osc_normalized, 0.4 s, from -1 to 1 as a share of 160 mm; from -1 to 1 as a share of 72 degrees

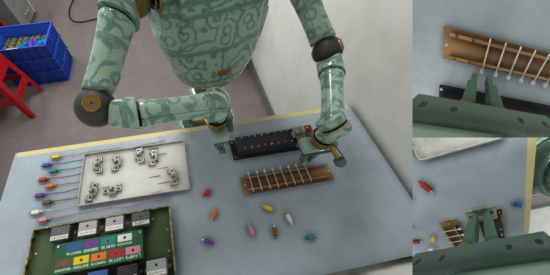R 356 -122 102, 4 12 -99, -96 27 0, 11. L 518 141 46, -1 0 -100, -27 -96 0, 17. Base. Camera 699 -335 769, -48 23 -84, 43 90 0

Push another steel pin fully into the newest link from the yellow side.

[0.127, 0.629, 0.003, -0.002, -0.002, 0.002, 1.00, 0.005, -0.001, -0.113, 0.000, 0.000, 0.000, 0.70, 0.000, 0.000, 0.000]
